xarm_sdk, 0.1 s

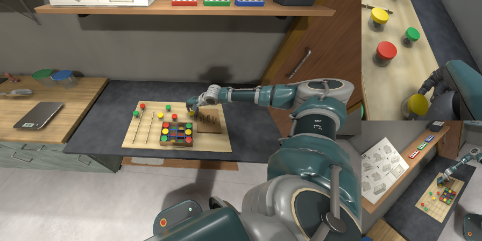R 561 -271 52, 0 0 -100, 93 36 0, 18, tips 15 22 124, 15 68 125, 7 43 71, -10 40 63, -21 39 57. Base. Head -21 52. Camera 124 -32 608, 57 -22 -79, -36 -93 0
arm.set_servo_cartesian([560.5, -270.5, 52.0, -180.0, 0.2, 111.2])
arm.set_gripper_position(160)
arm.move_thumb(14.9, 22.5, 124.5)
arm.move_index(15.2, 67.9, 125.2)
arm.move_middle(6.7, 43.2, 71.3)
arm.move_ring(-9.5, 40.2, 63.2)
arm.move_little(-21.4, 39.3, 57.5)
base.move(0.0, 0.0, 0.0)
head.move(-21.0, 51.9)

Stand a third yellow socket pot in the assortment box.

arm.set_servo_cartesian([554.0, -261.3, 77.2, -180.0, 0.1, 112.7])
arm.set_gripper_position(28)
arm.move_thumb(15.1, 27.0, 123.7)
arm.move_index(15.1, 63.8, 124.1)
arm.move_middle(6.7, 43.2, 69.3)
arm.move_ring(-9.6, 40.3, 61.1)
arm.move_little(-20.4, 39.3, 56.2)
base.move(-0.1, -0.2, 0.0)
